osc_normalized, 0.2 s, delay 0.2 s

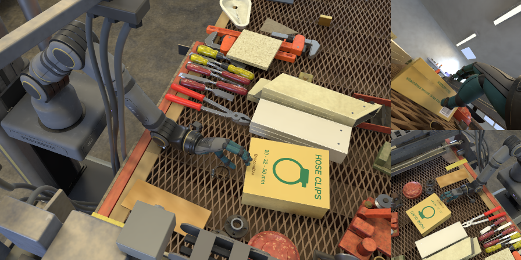R 651 -37 69, 84 -11 -53, 52 -7 85, 56, tips 13 5 105, 18 73 106, 3 74 105. Camera 713 -517 846, -21 56 -80, 94 35 0

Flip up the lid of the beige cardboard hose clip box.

[0.074, 0.007, -0.008, 0.000, 0.000, 0.000, -0.39, 0.000, 0.000, 0.000, 0.000, 0.000, 0.000, 0.000, 0.000, 0.000]
